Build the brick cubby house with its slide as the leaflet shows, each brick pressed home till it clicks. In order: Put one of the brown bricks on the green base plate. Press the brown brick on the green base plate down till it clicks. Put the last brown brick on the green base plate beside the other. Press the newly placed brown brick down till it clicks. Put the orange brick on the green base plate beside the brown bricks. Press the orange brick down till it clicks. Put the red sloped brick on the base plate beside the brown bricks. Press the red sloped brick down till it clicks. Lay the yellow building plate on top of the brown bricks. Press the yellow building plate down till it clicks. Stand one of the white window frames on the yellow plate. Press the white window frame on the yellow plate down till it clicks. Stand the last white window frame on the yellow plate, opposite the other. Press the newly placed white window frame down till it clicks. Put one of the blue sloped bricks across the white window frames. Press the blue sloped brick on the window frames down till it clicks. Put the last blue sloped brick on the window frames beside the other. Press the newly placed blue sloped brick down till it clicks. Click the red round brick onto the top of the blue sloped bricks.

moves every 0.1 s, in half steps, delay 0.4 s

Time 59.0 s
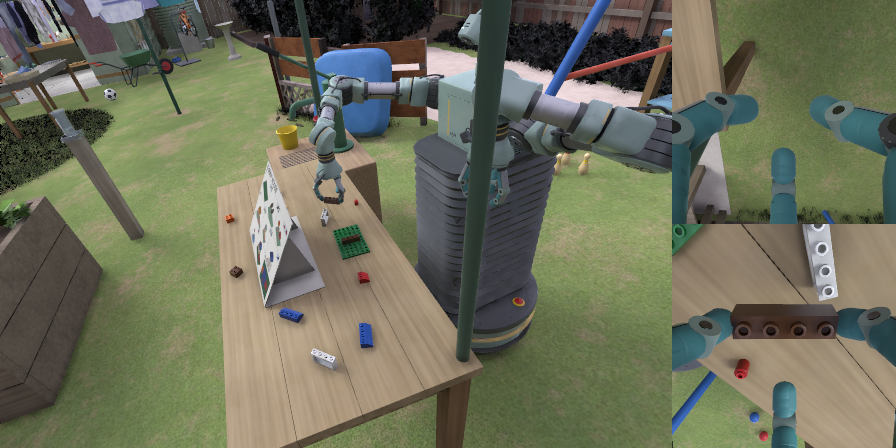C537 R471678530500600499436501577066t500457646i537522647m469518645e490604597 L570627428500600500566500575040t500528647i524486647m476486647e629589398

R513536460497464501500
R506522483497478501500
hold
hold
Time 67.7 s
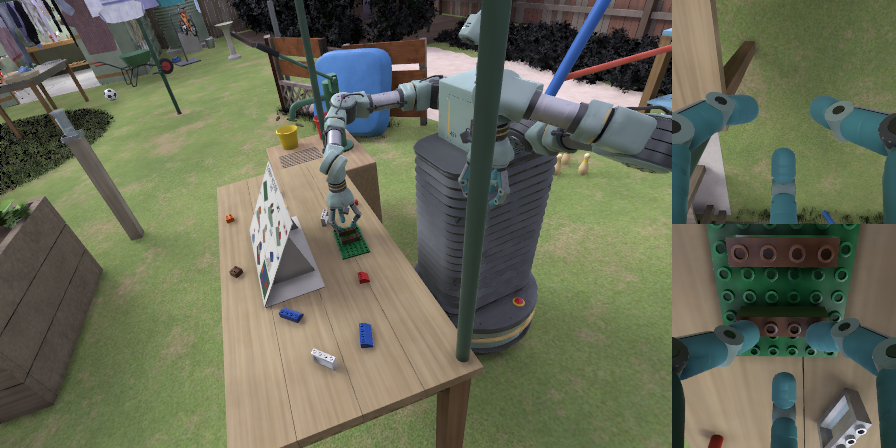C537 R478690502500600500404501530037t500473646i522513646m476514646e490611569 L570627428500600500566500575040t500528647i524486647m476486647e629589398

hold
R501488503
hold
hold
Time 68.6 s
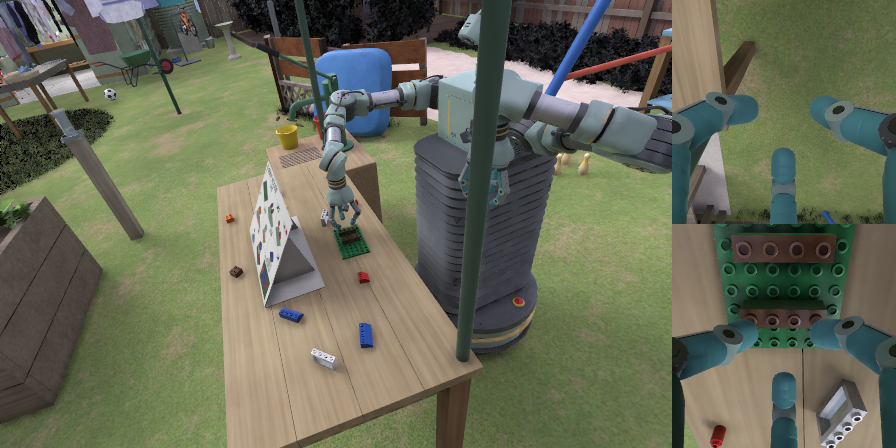C537 R478687502500600500404500530040t500472646i524514646m476514646e491608569 L570627428500600500566500575040t500528647i524486647m476486647e629589398

R501450503e501456496 L501448503e497452501
R501436503e501444496 L503436503e497442503
R501432503e501440496 L503432503e497438503
R501434503e501442496 L503434503e496438500
R501434503e501442496 L501434503e496438500
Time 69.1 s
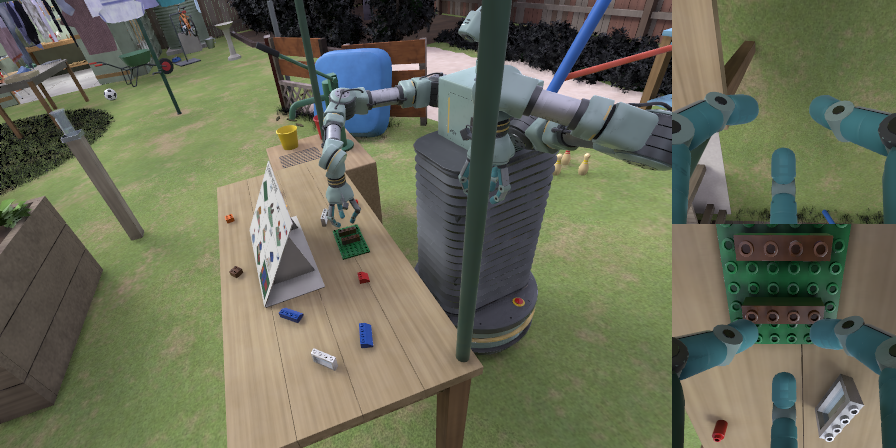C537 R478684502500600500405500530040t500472646i524514646m476514646e491607569 L570624428500600500566500575040t500528647i524486647m476486647e629587398

R501438503e500446496 L501438503e496440500
R501438503e501444496 L501438503e496442500
R501446503e500450496 L501444503e496446499
R503442503e500446496 L501440503e496442499
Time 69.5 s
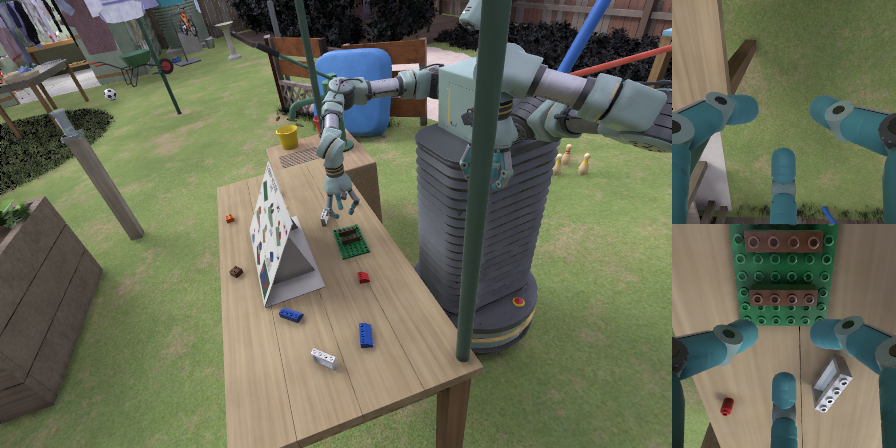C537 R478675502500600500405500530040t500472646i524514646m476514646e491598569 L570614428500600500566500575040t500528647i524486647m476486647e629579399

R503440503e500444496 L501440503e496440499
R501434503e500440496 L501436503e496436499
R501434503e500440496 L503434503e496436499
R501434503e500438496 L503432503e496434500
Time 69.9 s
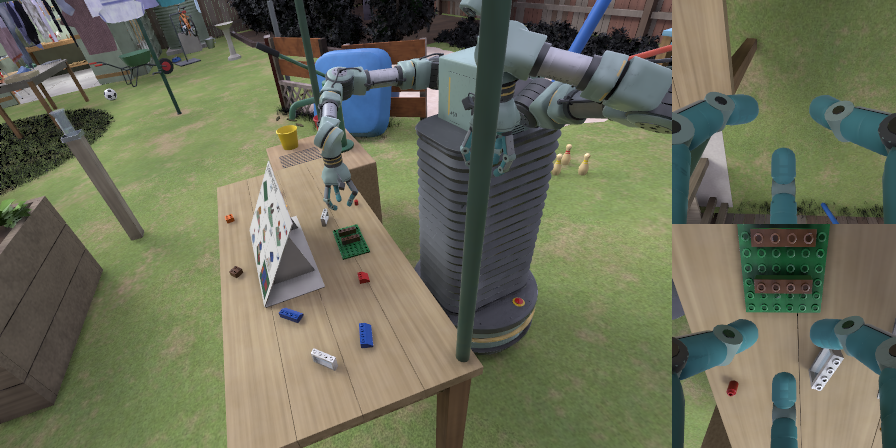C537 R478666502500600500405500530040t500472646i524514646m476514646e491589569 L570605428500600500566500575040t500528647i524486647m476486647e629570399

R501434503e500438496 L503432503e496434500
R501434503e500438496 L501434503e496434500
R501440503e500444494 L501442503e496438499
R501452503e500454494 L501454503e496448499
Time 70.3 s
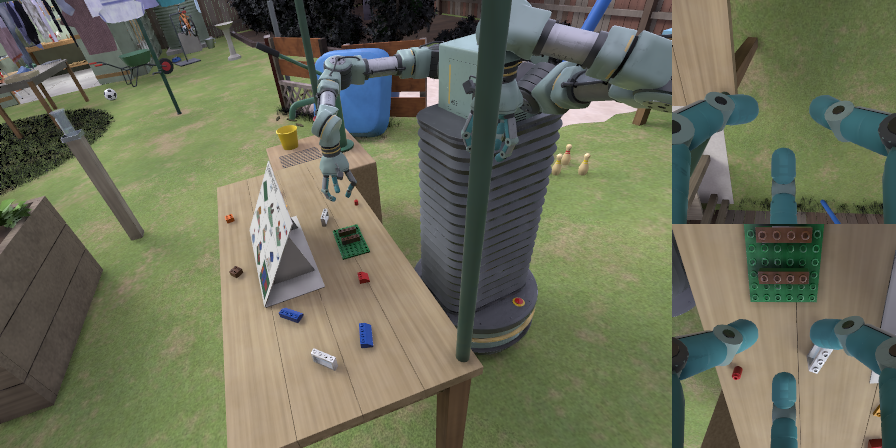C537 R478657502500600500404500530040t500472646i524514646m476514646e491580569 L570596428500600500566500575040t500528647i524486647m476486647e629561398

R503470503 L500470504
hold
hold
L501494503
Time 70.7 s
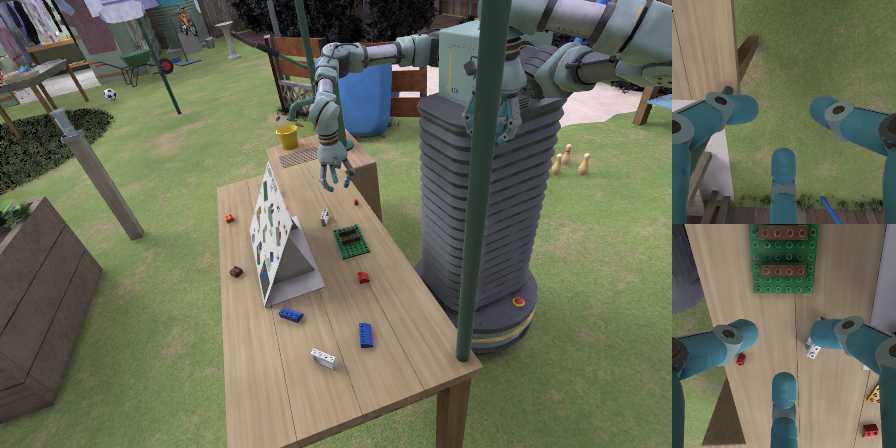C537 R478647502500600500404500530040t500472646i524514646m476514646e491570569 L570587428500600500566500575040t500528647i524486647m476486647e629551398

hold
L503494503
hold
R501496503
B500499503
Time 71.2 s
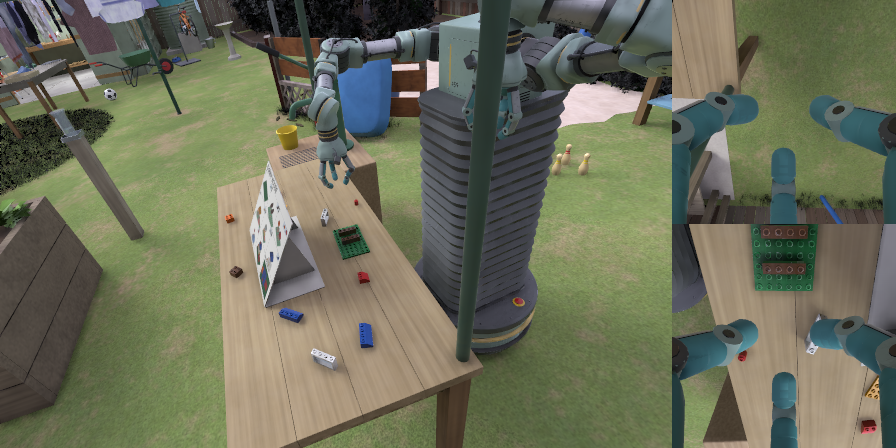C537 R478645502500600500404500530040t500472646i524514646m476514646e491566569 L569584428500600500566500575040t500528647i524486647m476486647e629547398

B501495511
B502490522
B502485534
B503480544
B504476553
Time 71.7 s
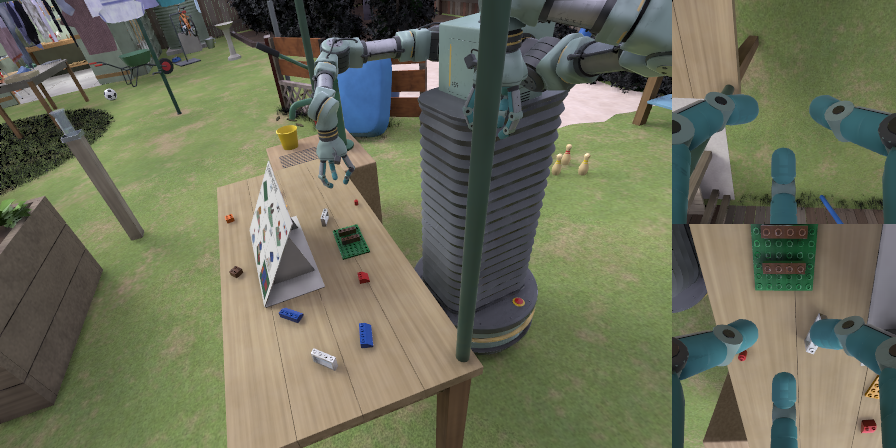C537 R478645502500600500404500530040t500472646i524514646m476514646e491566569 L570584428500600500566500576040t500528647i524486647m476486647e630547398

B506472561
B506469569
B507466575
B507464581
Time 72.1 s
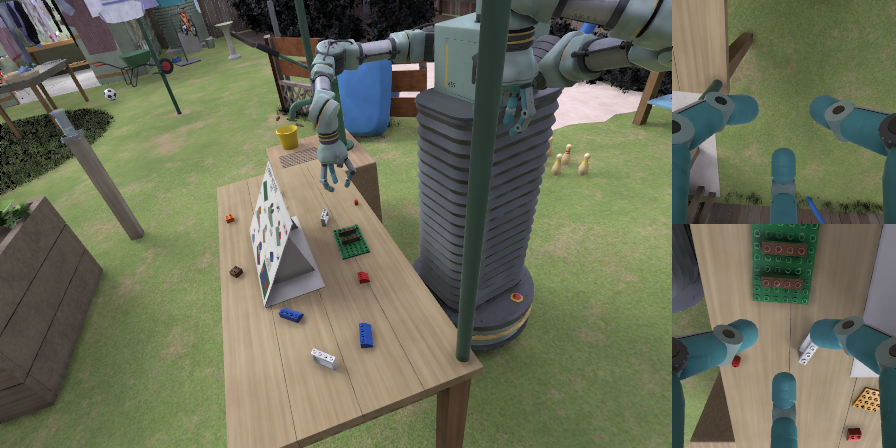C537 R479645496500600500402500521040t500472646i524514646m476514646e486566564 L577584429500600500559500581040t500528647i524486647m476486647e638547405

B508462584
B508461587
B509461587
B509462587
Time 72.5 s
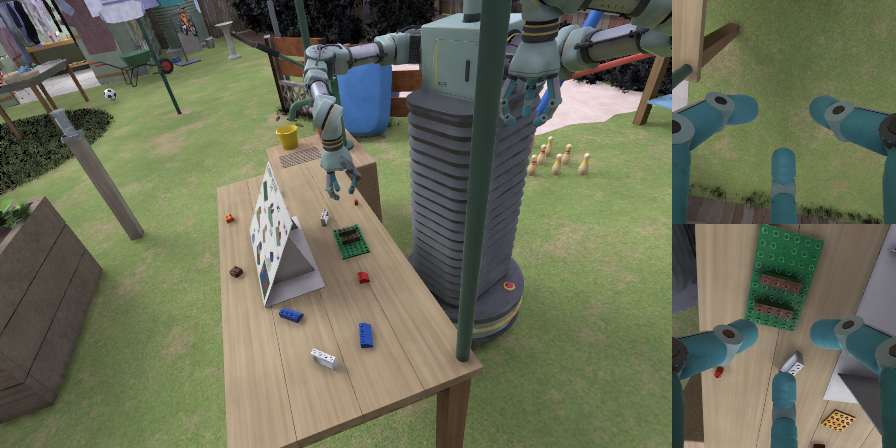C537 R482645483500600500400500503040t500472646i524514646m476514646e476566551 L590584435500600500543500590040t500528647i524486647m476486647e656547423

B508462584
B507464581
B507466576
B507469570
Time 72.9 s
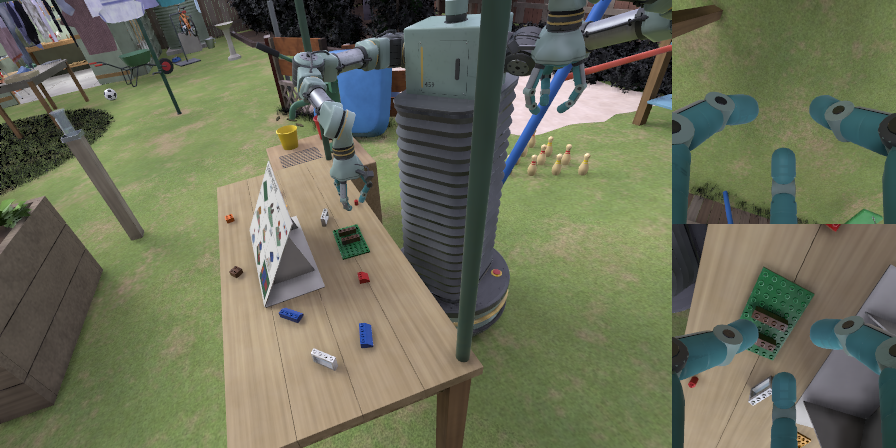C537 R490645467500600500402500479040t500472646i524514646m476514646e468566532 L607584447500600500520500598040t500528647i524486647m476486647e673547450

B506472562
B504476554
B503480545
B502484535
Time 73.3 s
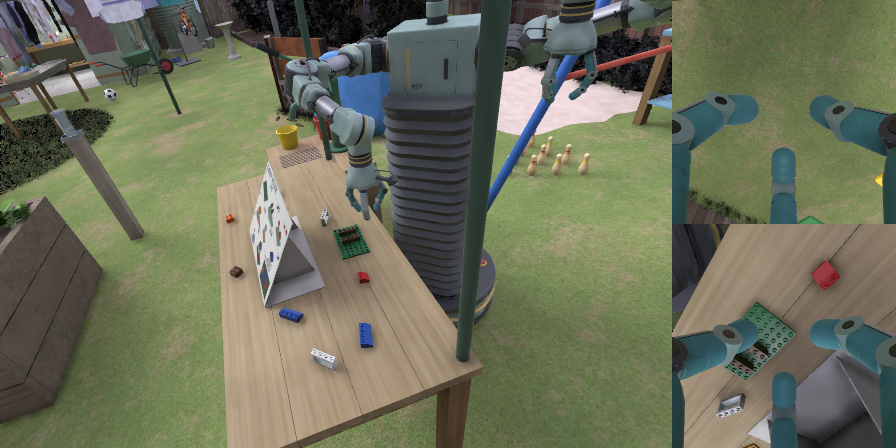C537 R501645454500600500409500458040t500472646i524514646m476514646e465566512 L619584461500600500498500600040t500528647i524486647m476486647e683547479

B502489524
B501494512
B497496508
B486491516
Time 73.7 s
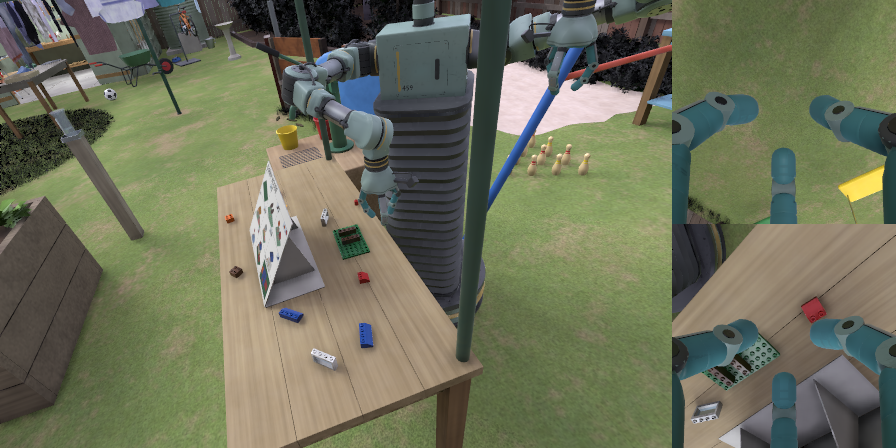C537 R510645447500600500417500444040t500472646i524514646m476514646e466566499 L625584472500600500482500598040t500528647i524486647m476486647e686547500

B472481531
R497492513498500500500 B460472545
B454466553
B452465555
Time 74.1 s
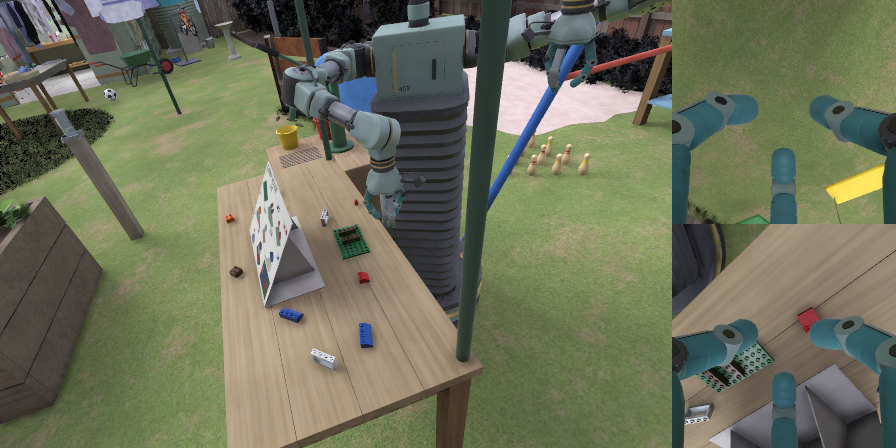C537 R512645445500600500420500440040t500472646i524514646m476514646e466566495 L627584475500600500478500597040t500528647i524486647m476486647e686547507

B455467551
B464474541
R505506488 B477484527
hold
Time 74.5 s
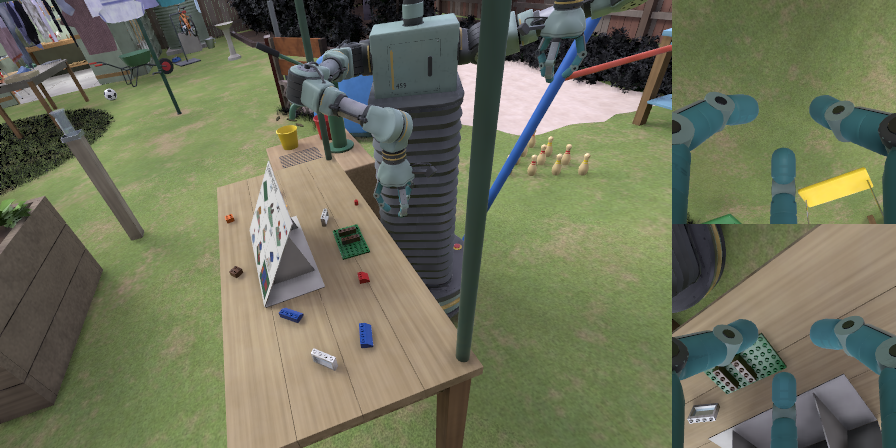C537 R521645456500600500427500432040t500472646i524514646m476514646e468566501 L632584499500600500467500594040t500528647i524486647m476486647e687547537

hold
hold
hold
hold
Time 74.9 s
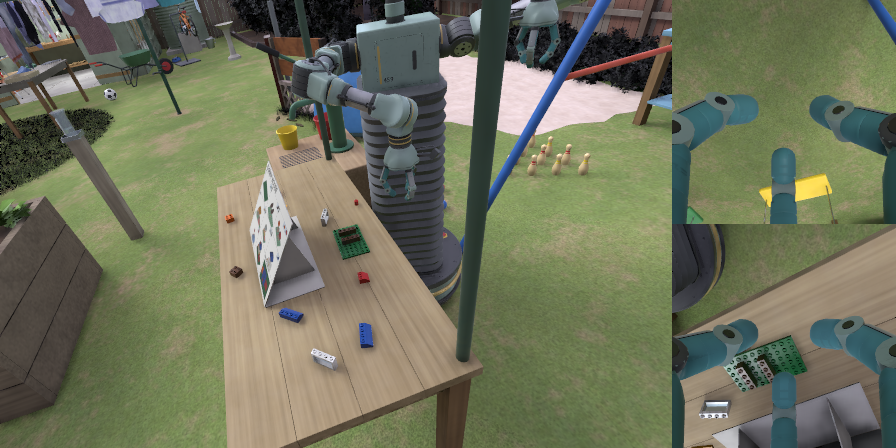C537 R527644471500600499435500424040t500472646i524514646m476514646e472567508 L631583527500600499456501590040t500528647i524486647m476486647e683547569

hold
hold
hold
hold
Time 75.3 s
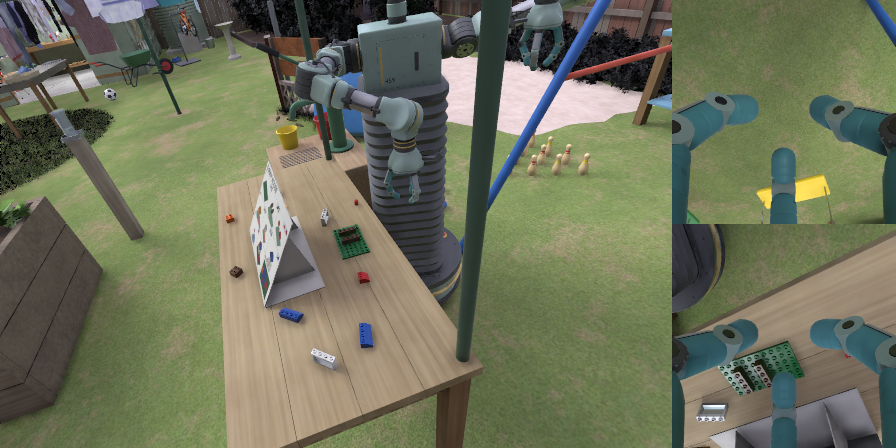C537 R529646469499600501436500423040t500472646i524514646m476514646e472566507 L634585524500600501456499590040t500528647i524486647m476486647e683547569

hold
hold
hold
hold
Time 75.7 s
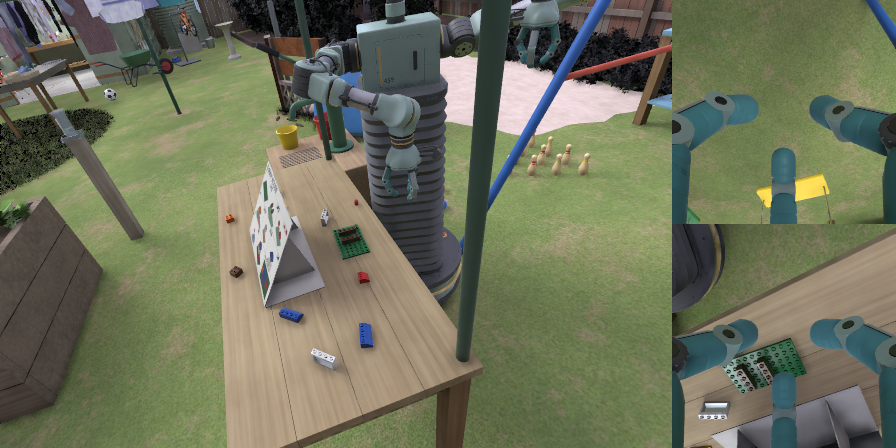C537 R528645470500600500436500423040t500472646i524514646m476514646e472566508 L632584526500600500456500590040t500528647i524486647m476486647e683547570

hold
E497500
E479500
E448500
